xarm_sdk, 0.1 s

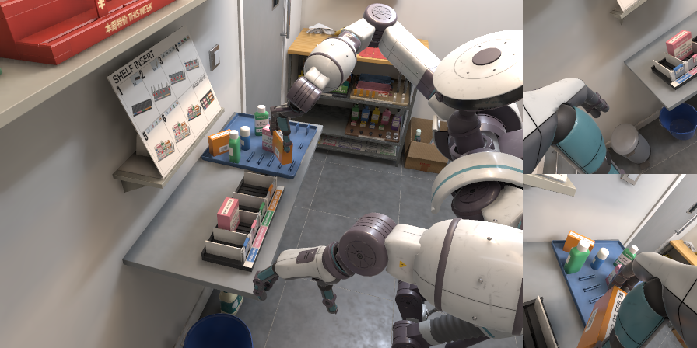R 675 -164 201, 1 1 -100, 61 -79 0, 97, tips 21 0 153, 30 117 155, 6 118 154. L 438 505 262, 0 0 -100, -100 0 0, 119, tips 22 14 152, 30 -130 154, 6 -130 154. Base. Camera 342 1014 972, 26 -75 -61, -95 -33 0
right.set_servo_cartesian([675.1, -163.8, 201.2, -179.8, -0.6, 37.9])
right.set_gripper_position(695)
right.move_thumb(21.4, -0.1, 153.5)
right.move_index(29.9, 117.4, 154.7)
right.move_middle(5.6, 117.7, 154.5)
left.set_servo_cartesian([438.5, 505.4, 262.2, 179.9, 0.1, -90.0])
left.set_gripper_position(850)
left.move_thumb(21.5, 13.7, 151.9)
left.move_index(29.9, -129.7, 153.6)
left.move_middle(5.8, -130.2, 154.5)
base.move(0.0, 0.0, 0.0)

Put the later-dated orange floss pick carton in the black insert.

right.set_servo_cartesian([689.5, -127.5, 195.2, -179.8, -0.1, 27.4])
right.set_gripper_position(588)
right.move_thumb(21.5, 15.5, 154.5)
right.move_index(29.8, 106.8, 155.7)
right.move_middle(5.6, 110.4, 154.4)
left.set_servo_cartesian([438.5, 505.7, 262.1, 180.0, 0.0, -90.0])
base.move(0.0, -0.1, 0.0)
